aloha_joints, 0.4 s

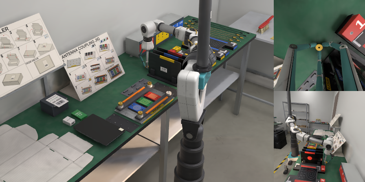R joints 58 68 -53 47 -102 84 -14, 520 -674 3, 0 0 -100, -98 18 0, 22, tips 0 -18 199, 15 9 199, -15 9 199. Torso joints 341. Base. Camera -358 1534 1368, 33 -77 -55, -92 -40 0
[1.007, 1.188, -0.923, 0.813, -1.784, 1.469, -0.253, 0.13, 0.000, -0.018, 0.199, 0.015, 0.009, 0.199, -0.015, 0.009, 0.199, 0.341, 0.000, 0.000, 0.000]

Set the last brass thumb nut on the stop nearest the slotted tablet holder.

[1.028, 1.192, -0.922, 0.824, -1.792, 1.492, -0.246, 0.04, 0.000, -0.013, 0.198, 0.009, 0.005, 0.197, -0.010, 0.006, 0.197, 0.341, 0.000, 0.000, 0.000]
